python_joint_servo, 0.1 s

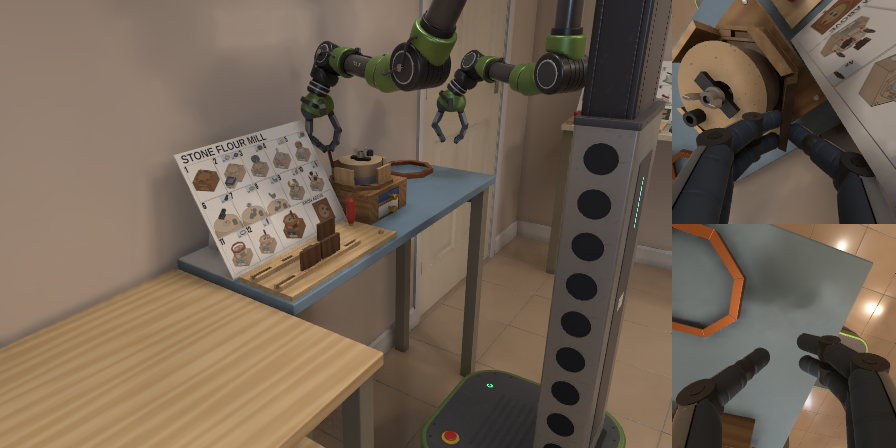R joints 29 -8 102 32 -70 124, 435 -357 962, 0 0 -100, -93 -38 0, 26, tips 0 -22 146, 12 20 147, -12 21 147. L joints -19 24 71 -26 -84 -116, 596 70 1009, -17 -12 -98, 69 70 -21, 3, tips 0 11 145, 12 -9 147, -12 -10 146. Torso joints 834. Base. Camera -343 1232 1387, 57 -72 -38, -79 -61 -3
right.servo_j([0.513, -0.138, 1.781, 0.566, -1.218, 2.156])
right.gripper.move(0.026)
right.move_thumb(0.000, -0.022, 0.146)
right.move_index(0.012, 0.020, 0.147)
right.move_middle(-0.012, 0.021, 0.147)
left.servo_j([-0.329, 0.420, 1.243, -0.454, -1.471, -2.032])
left.gripper.move(0.003)
left.move_thumb(0.000, 0.011, 0.145)
left.move_index(0.012, -0.009, 0.147)
left.move_middle(-0.012, -0.010, 0.146)
torso.move(0.834)
base.move(0.000, 0.000, 0.000)

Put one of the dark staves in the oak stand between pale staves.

right.move_thumb(0.000, -0.023, 0.145)
right.move_index(0.012, 0.021, 0.147)
right.move_middle(-0.012, 0.022, 0.147)
left.servo_j([-0.331, 0.403, 1.236, -0.459, -1.436, -1.998])
left.gripper.move(0.000)
left.move_thumb(0.000, 0.002, 0.142)
left.move_index(0.012, 0.000, 0.143)
left.move_middle(-0.012, -0.003, 0.144)
